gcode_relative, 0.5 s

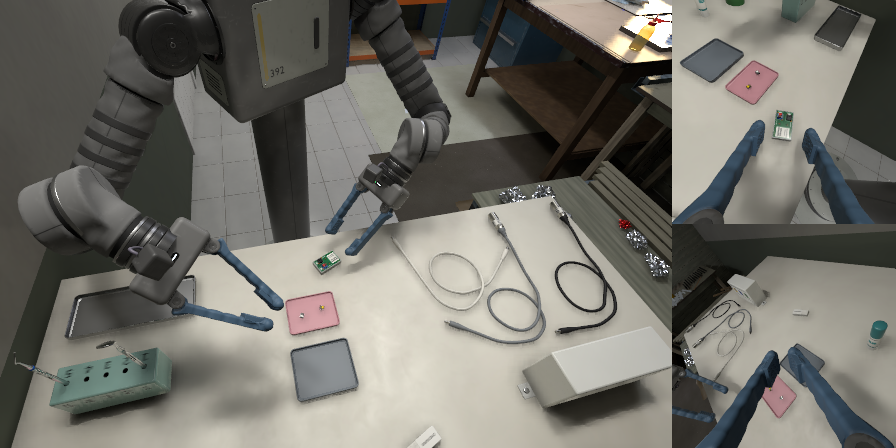R 516 -351 208, 66 47 -59, 41 -88 -25, 13. L 410 -113 65, -3 -70 -72, -100 5 -1, 54. Camera 716 -414 643, -46 42 -78, 64 77 3

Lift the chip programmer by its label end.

T1 G91 G1 X1.1 Y2.1 Z-2.0
T2 G91 G1 X-0.1 Y-0.8 Z-3.6 A0.8 B0.3 C-0.3 S53.8
